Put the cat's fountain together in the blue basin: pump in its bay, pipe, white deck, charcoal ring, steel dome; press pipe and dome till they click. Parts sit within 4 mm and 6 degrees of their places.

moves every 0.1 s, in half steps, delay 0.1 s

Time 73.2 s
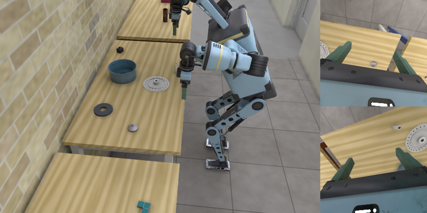C540 R530705692500600499483499402110e564666760 L534706528499600500483500402110e610666521

hold
B501499504
B503496514
B506492527
B509488541
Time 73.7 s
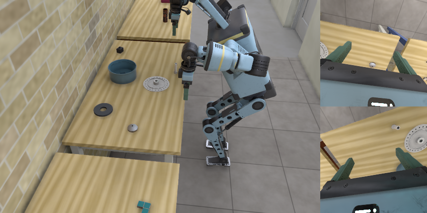C540 R528704690500600500487500401110e559666759 L539706526499600500487500401110e614666522

B511484553
B514481562
B516480569
B517479574
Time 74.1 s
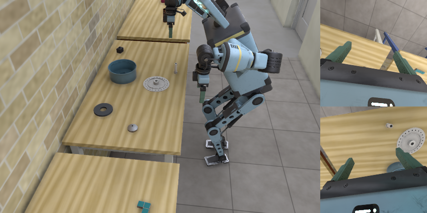C540 R519704682500600500502500400110e543666756 L555706521499600500502500400110e627666527

B517478576
B516479575
B515480571
B514481564
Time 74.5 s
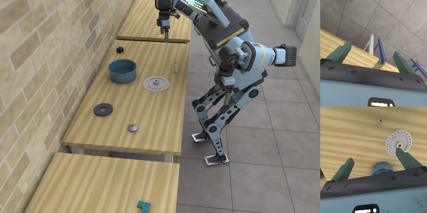C540 R510705666500600499524499403110e516666744 L580706517499600500524500403110e649666540

B513484556
B510487545
B507491532
B504494519
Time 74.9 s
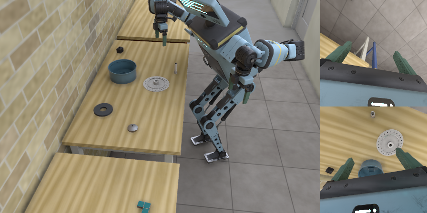C540 R505705655500600500539499408110e498666731 L597706519499600499539500408110e664666552

hold
hold
hold
hold
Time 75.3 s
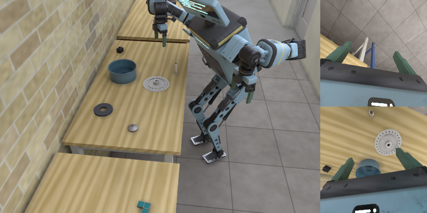C540 R504705653500600499541499409110e495666728 L600706519499600499541500409110e666666555

hold
R481510522500506500460
R460520543500512500460
R442532562500518500460
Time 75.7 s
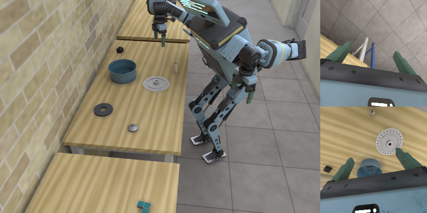C540 R502706656500600500538500407102e494667730 L600706519499600500541500409110e666666555

R433536574500522500474e497530574
R429538579500524500500e502532578
R427538579500524500500e506532573
R427540579502524501500
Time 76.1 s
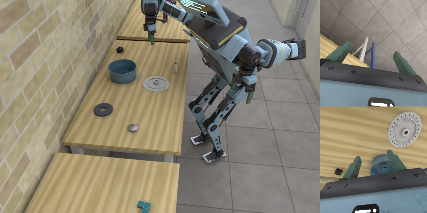C540 R485715673500600499520499402068e494676749 L600706519499600500541500409110e666666555

R427538579502524501500
R427540579502524501500
R427538579500524500500
R427538579500524500500e515528548
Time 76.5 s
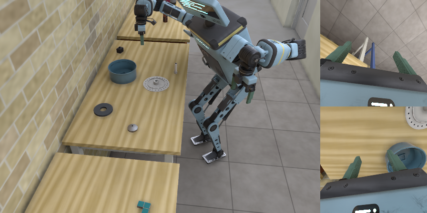C540 R471722688500600500505500400068e495682759 L600706519499600500541500409110e666666555

R427538579502524501500e515520540
R427540579502524501500
R427540579501524502500
R427540579499524502500
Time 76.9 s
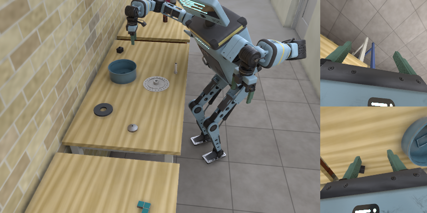C540 R456730705501600500487500401068e498688767 L600706519499600500541500409110e666666555

R429542579500524500500
R430542577502524501500
R430544577502524501500
R430546575501524502500e495514496
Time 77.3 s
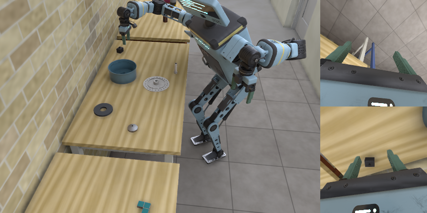C540 R440739722501600500469500405068e499693771 L600706519499600499541500409110e666666555

R433548572501524502500e491510489
R446544557499518502500
R462538537500514500500
R480522517
